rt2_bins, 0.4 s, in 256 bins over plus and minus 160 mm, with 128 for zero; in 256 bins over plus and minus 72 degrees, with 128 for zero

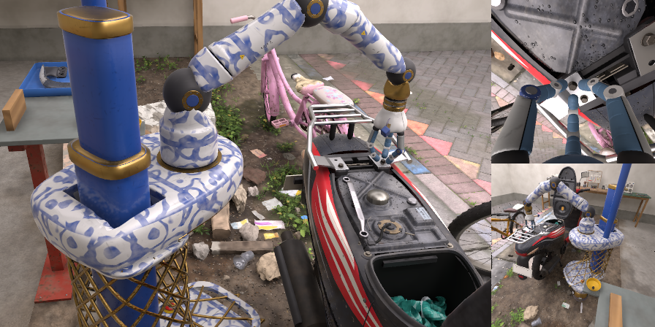R 525 -306 60, -1 1 -100, 25 97 1, 20, tips 0 -19 147, 16 9 147, -15 9 146. Base. Camera -671 -775 705, 68 55 -49, 64 -76 3

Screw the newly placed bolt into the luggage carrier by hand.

0 128 128 124 128 127 216 219 128 128 128 128 128 128 128 128 128 128 128 128
